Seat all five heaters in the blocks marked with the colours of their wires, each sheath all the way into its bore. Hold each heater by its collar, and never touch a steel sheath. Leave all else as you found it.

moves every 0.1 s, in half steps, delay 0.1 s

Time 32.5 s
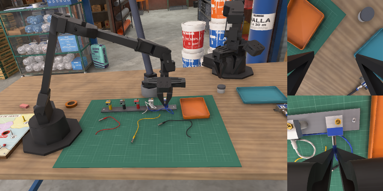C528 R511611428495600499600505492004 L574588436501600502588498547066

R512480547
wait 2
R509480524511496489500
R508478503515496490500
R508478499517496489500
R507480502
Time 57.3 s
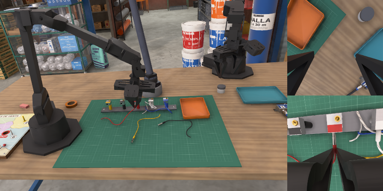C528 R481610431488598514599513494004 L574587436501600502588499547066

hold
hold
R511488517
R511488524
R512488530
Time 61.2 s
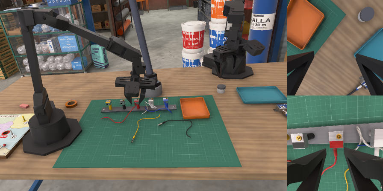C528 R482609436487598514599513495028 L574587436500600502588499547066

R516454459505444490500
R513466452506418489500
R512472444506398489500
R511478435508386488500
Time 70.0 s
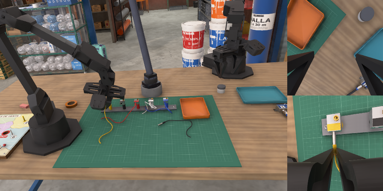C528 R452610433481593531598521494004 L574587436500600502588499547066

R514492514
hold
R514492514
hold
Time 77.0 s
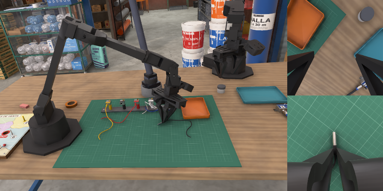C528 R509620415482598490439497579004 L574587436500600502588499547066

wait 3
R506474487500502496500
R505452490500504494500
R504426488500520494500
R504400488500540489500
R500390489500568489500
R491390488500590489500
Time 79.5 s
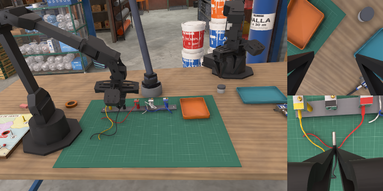C528 R468604421493597524600508496004 L574587436500600502588499547066

R505532545
R511518541501500497500
R512504532
R509496522
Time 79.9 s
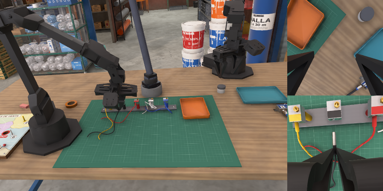C528 R467609427494597525600508495004 L574587436500600502588499547066

hold
R510492509
R511492506500502496500
hold
hold
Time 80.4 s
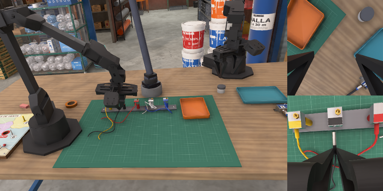C528 R467610429493597525600508495004 L574587436500600502588499547066

R512490508
R513490510502502495500
R513488512
R514488514
hold
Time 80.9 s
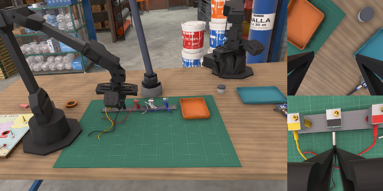C528 R467610430494597525599508494004 L574587436500600502588499547066

R513488512
R515488511
R513488512
R514490514
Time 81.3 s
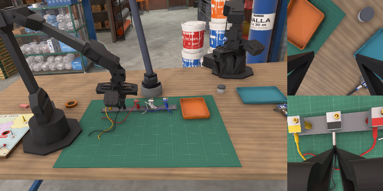C528 R467610431494597525599508493004 L574587436500600502588499547066

R512490515
R512490515
R513488516
hold
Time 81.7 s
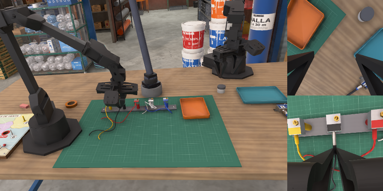C528 R467610431494597525599508493004 L574587436500600502588499547066

R513490516
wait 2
R502494512504496499500
R495498508503496501500
R495498510
R499494513502496499500
R506492515503498497500
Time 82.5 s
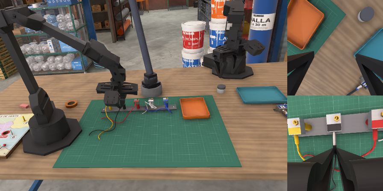C528 R467610431494597525599508493004 L574587436500600502588499547066

R510490515
R511488513
hold
hold
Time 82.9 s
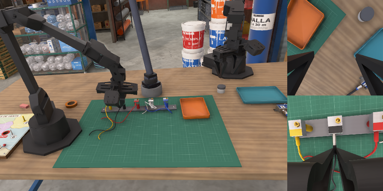C528 R467610432494597525599508494004 L574587436500600502588499547066

R514488514
R515488518
R514488520
R514488520502500495500
hold
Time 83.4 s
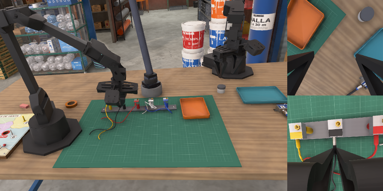C528 R467610433493597525599509494004 L574587436500600502588499547066

hold
hold
R514488509
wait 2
R514488514
R514488518
R513488523
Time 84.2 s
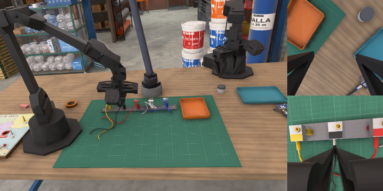C528 R467610434493597525599508494004 L574587436500600502588499547066

R514488525
R514486525
R514486525
R514486525
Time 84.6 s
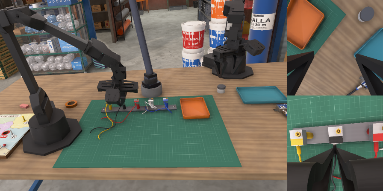C528 R467610436494597525599508494004 L574587436500600502588499547066

R514486525504498494500
hold
R511486524
R511488517504498494500
R511488513502500495500
R513488510
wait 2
R513488510502500495516
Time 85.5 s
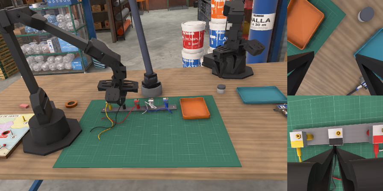C528 R467610436493597525599509493004 L574587436500600502588499547066

hold
hold
hold
hold
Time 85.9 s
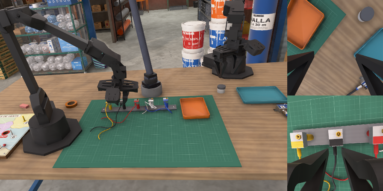C528 R467610436493597525599508493020 L574587436500600502588499547066

hold
hold
hold
hold
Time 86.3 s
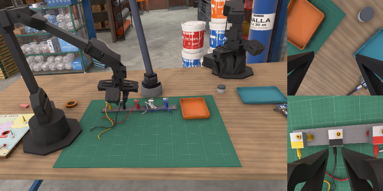C528 R467610437493597525599508493020 L574587436500600502588499547066

hold
hold
hold
hold
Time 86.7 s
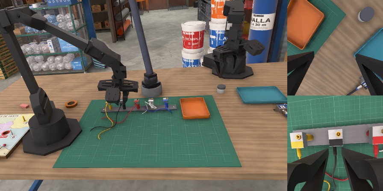C528 R467610437493597525599508493020 L574587436500600502588499547066

hold
hold
R512472508
R515456505502500493500
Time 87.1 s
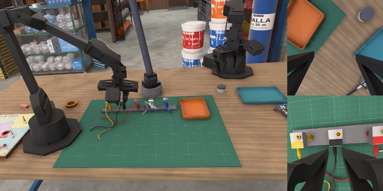C528 R467610437493597525599508493020 L574587436500600502588499547066

R530442501497500493500
R554438494495500491500
R586448488489500489500
R615464481487502488500
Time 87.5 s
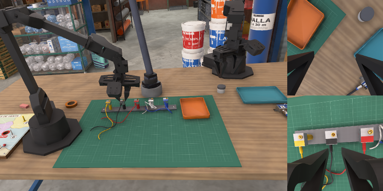C528 R471604436494597523600507493020 L574587436500600502588499547066

R634482474482502488500
R639494472482502488500
R620510477
R595524485492500490500
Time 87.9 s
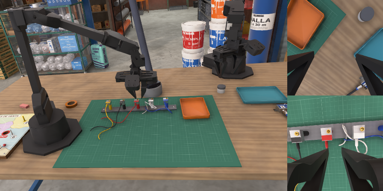C528 R489603433499599514600502494020 L574587436500600502588499547066

R558534490496500495500
R529536493497500497500
R514526497
R509512496
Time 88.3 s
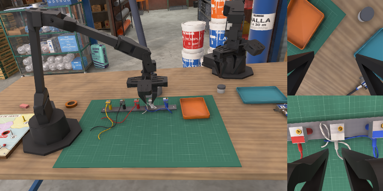C528 R496609432499599511600502493020 L574587436500600502588499547066

R504504499
hold
hold
hold
R508492505
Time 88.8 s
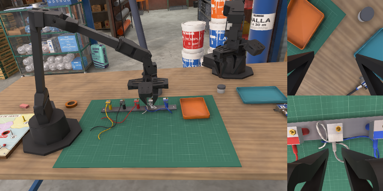C528 R497611432500599511600501493020 L574587436500600502588499547066

R511488513500498496500
R514486514
R515484516
R514484514
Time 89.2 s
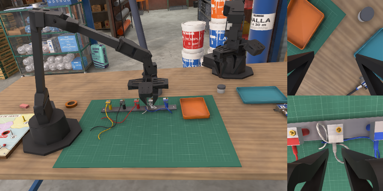C528 R497611432499599511600501494020 L574587436500600502588499547066

hold
hold
hold
R512488508500500496480
hold
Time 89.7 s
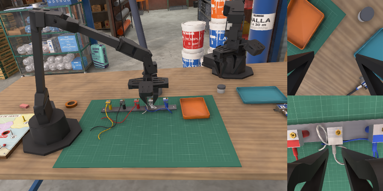C528 R497611433499599511600501494020 L574587436500600502588499547066

hold
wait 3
R507484517503498492500
R502482527
R501480530505496492500
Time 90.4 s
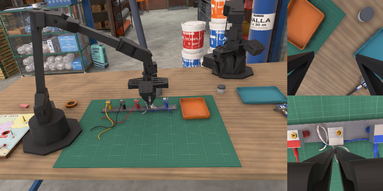C528 R497611433499599510600502494004 L574587436500600502588499547066

R500480532
R499480535
R496482534
R499482524504496494500
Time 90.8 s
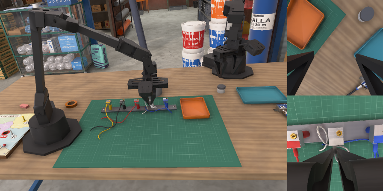C528 R497611433500599511600501494004 L574587436500600502588499547066

R501482513502498495500
hold
R500482511
hold
hold
R500482511503500497516
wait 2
